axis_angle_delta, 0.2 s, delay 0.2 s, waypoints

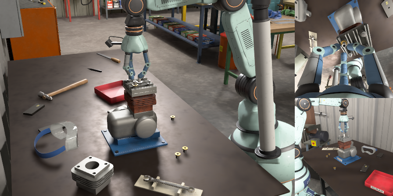R 376 248 290, 0 0 -100, -25 -97 0, 21, tips 0 -19 147, 16 9 146, -16 9 147. Base. Camera -63 1305 711, 32 -85 -41, -94 -35 0

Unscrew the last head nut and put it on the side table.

position: 0.1 -0.1 -1.6; rotation: -0.01 0.01 -1.00 2.8; gripper: 2.1; index: 0.0 0.0 0.0; middle: 0.0 0.0 0.0
base: -0.1 0.0 0.0
